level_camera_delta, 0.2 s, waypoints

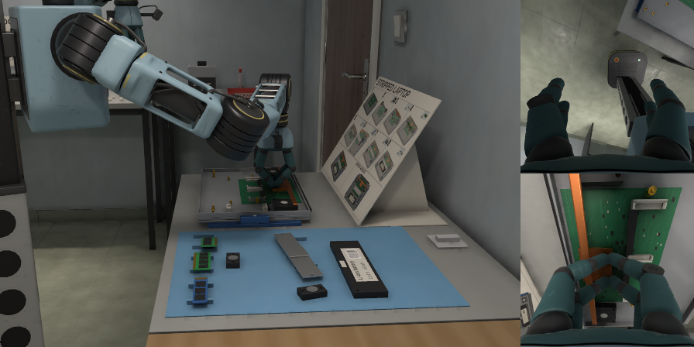R 36 386 1256, 0 100 0, -100 0 -8, 0, tips 18 -5 126, 19 8 127, -19 8 127, -19 -3 125. L -333 120 1436, 0 100 0, 44 0 -90, 112, tips 19 66 131, 19 -66 131, -19 -66 131, -19 66 131. Base. Camera 427, 0 28 96, 100 0 0

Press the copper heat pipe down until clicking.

R508476498498501501505t500492504i500501502m500502503r500493503 L506500500500500500500 B500500500
